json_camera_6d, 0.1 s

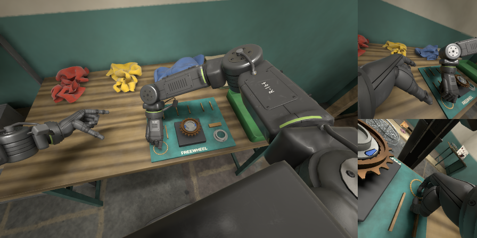R -74 92 617, 0 58 81, 4 81 -58, 7, tips 14 25 90, 15 54 91, 5 36 62, -8 34 56, -18 33 50. L -246 16 500, 84 24 50, 11 81 -57, 61, tips 13 11 103, 13 -89 104, 5 -37 63, -8 -33 56, -18 -33 50. Base. Head -23 54. Camera 567, 0 -58 -81
{"right": {"position": [-0.074, 0.092, 0.617], "rotation": [0.999, -0.029, 0.021, 0.036, 0.813, -0.581], "gripper": 0.007, "thumb": [0.014, 0.025, 0.090], "index": [0.015, 0.054, 0.091], "middle": [0.005, 0.036, 0.062], "ring": [-0.008, 0.034, 0.056], "little": [-0.018, 0.033, 0.050]}, "left": {"position": [-0.246, 0.016, 0.500], "rotation": [0.539, -0.531, -0.654, 0.109, 0.813, -0.571], "gripper": 0.061, "thumb": [0.013, 0.011, 0.103], "index": [0.013, -0.089, 0.104], "middle": [0.005, -0.037, 0.063], "ring": [-0.008, -0.033, 0.056], "little": [-0.018, -0.033, 0.050]}, "base": [0.000, 0.000, 0.000], "head": [-0.399, 0.949]}

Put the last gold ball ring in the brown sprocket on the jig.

{"right": {"position": [-0.074, 0.094, 0.621], "rotation": [0.999, -0.029, 0.021, 0.036, 0.814, -0.579], "gripper": 0.007, "thumb": [0.014, 0.025, 0.090], "index": [0.014, 0.054, 0.091], "middle": [0.006, 0.036, 0.062], "ring": [-0.008, 0.033, 0.055], "little": [-0.018, 0.033, 0.050]}, "left": {"position": [-0.245, 0.016, 0.500], "rotation": [0.540, -0.531, -0.653, 0.109, 0.813, -0.572], "gripper": 0.061, "thumb": [0.013, 0.010, 0.103], "index": [0.013, -0.089, 0.104], "middle": [0.005, -0.037, 0.063], "ring": [-0.009, -0.033, 0.056], "little": [-0.018, -0.033, 0.050]}, "base": [0.000, 0.000, 0.000], "head": [-0.399, 0.949]}
